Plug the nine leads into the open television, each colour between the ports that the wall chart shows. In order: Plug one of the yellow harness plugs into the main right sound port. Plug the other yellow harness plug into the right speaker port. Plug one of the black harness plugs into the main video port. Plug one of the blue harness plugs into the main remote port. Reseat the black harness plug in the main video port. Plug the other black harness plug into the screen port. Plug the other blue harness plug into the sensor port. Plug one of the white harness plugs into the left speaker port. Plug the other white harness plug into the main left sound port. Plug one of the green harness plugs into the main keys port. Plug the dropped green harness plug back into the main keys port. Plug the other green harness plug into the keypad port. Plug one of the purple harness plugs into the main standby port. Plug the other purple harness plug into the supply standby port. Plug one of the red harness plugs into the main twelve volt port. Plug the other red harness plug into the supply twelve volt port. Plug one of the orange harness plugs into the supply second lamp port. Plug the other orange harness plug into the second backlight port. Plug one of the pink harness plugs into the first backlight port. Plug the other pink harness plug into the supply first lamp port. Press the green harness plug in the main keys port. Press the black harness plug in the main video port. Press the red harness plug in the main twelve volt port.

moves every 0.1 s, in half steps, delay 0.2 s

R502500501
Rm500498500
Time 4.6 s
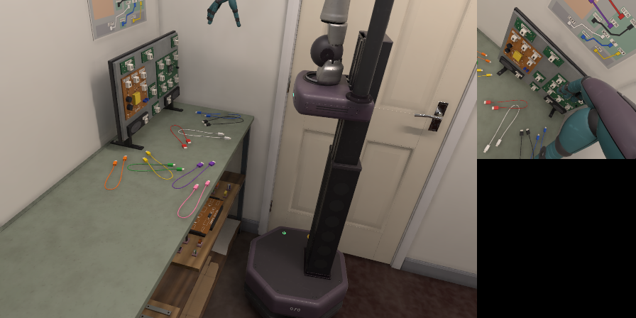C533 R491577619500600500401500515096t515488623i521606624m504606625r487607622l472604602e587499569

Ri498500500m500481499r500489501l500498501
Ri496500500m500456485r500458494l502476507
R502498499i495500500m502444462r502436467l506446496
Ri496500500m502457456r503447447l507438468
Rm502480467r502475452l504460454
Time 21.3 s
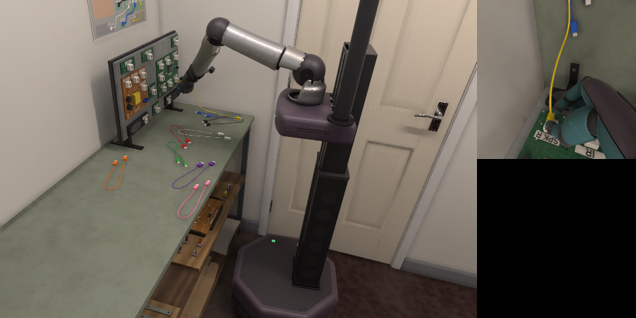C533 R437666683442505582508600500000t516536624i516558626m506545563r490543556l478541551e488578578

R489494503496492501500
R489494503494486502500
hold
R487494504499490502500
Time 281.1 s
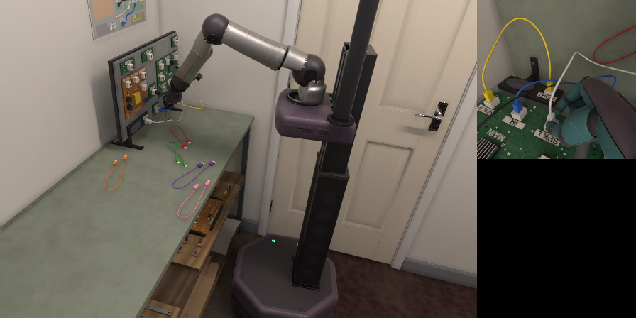C533 R427665650442506581516599505000t516536624i516558625m507545563r490543556l478542551e486571557

R490500503498498507500e496510493
R491502505496500514500e499504504
R489504503494500516500e499504511
R489502505e500502513
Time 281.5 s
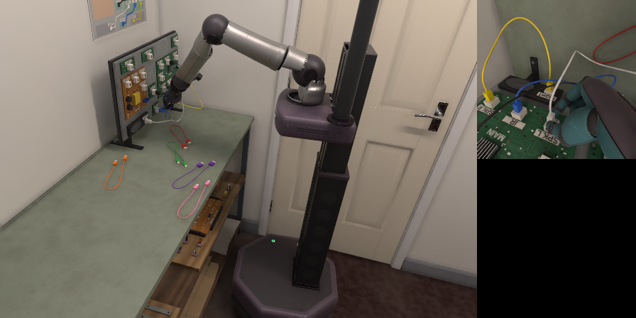C533 R427665649442505581514599504000t516537624i516558625m507545563r490543556l478542551e486572556

R489500505e499504504
R489500505t500526489i505473487e498506501
Re498508499
R490498503
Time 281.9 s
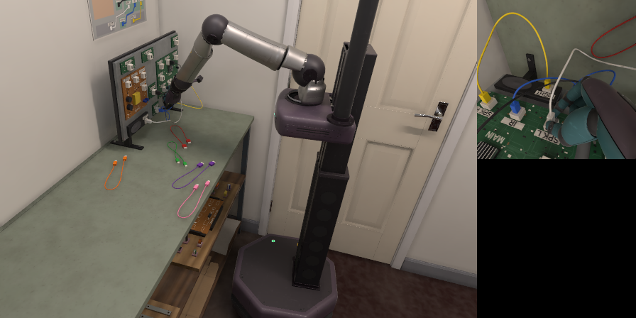C533 R426666650442503581509600502000t516537624i516558626m507545563r490543556l478542551e486572557

R490498503
hold
hold
hold
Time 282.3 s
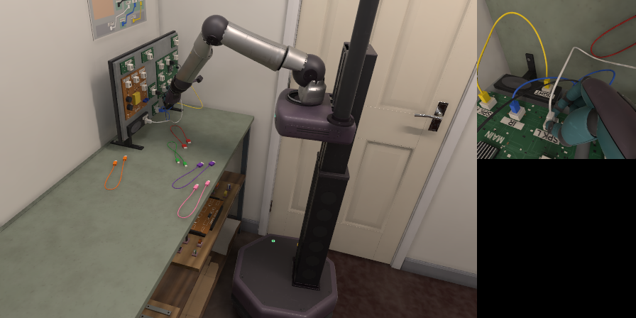C533 R426666650442504581509600502000t516537624i517558626m507545563r490543556l478542551e486572557

R499500502
R504500501
R506500500
Rt499520492i503479491
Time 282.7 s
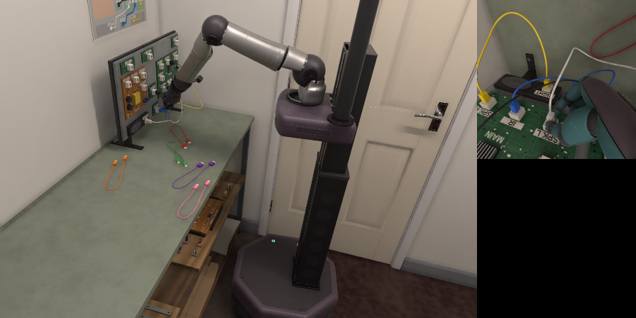C533 R426666650442503581509600502000t516537624i517558626m507545563r490543556l478542551e486571558

R502498501t500507498i501493498
R500498500t501499500i500501500
Rt500497500i499503500
Rt500495500i499505500
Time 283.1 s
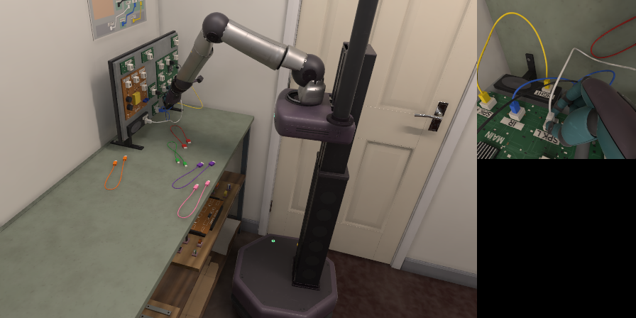C533 R426666650442503581509600502002t516535624i517559626m507545563r490543556l478542551e487570559

Rt499491499i499508499m500499505r500498503l500498503
Rt499493500i498506500m500498507r500499503l500499503
R509498495t499496500m499499509r500498507l501498506
R515498487i499500500r500499504l501500504
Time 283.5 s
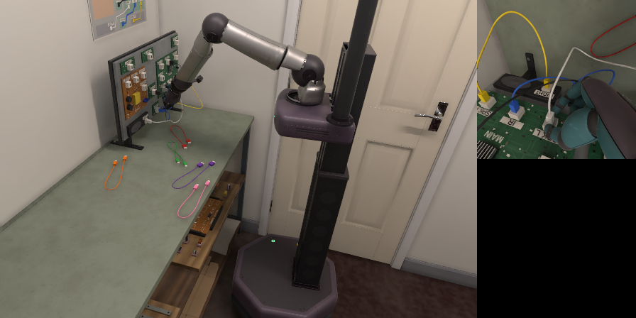C533 R426666650441503581509600502012t516528624i516566625m507543567r490542558l478541553e487570559

R527498473m500500502l500499502
R540498459m500500502r500500502l500500502
R548498450m500500502
R550496445r500500502
